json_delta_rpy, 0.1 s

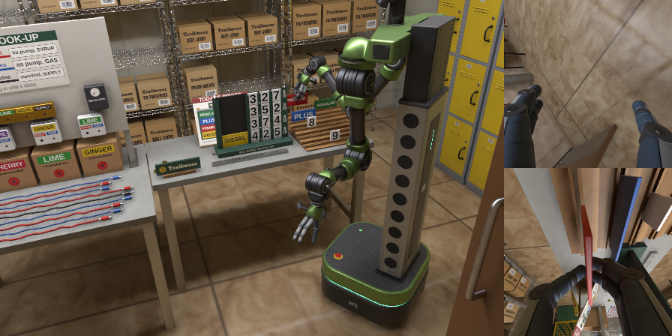R 662 -250 926, 23 38 -90, -84 54 2, 1, tips 0 -10 145, 12 9 147, -12 8 147. L 86 562 694, 1 59 -81, -2 -81 -59, 126, tips 0 75 145, 12 -74 147, -12 -74 147. Base. Camera -593 1667 1760, 56 -66 -49, -78 -62 -6

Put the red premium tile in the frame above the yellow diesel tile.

{"right": {"position": {"x": 5.0, "y": 22.6, "z": 13.6}, "rotation": {"roll": 0.0, "pitch": -1.0, "yaw": 0.3}, "grip": 0.00}}
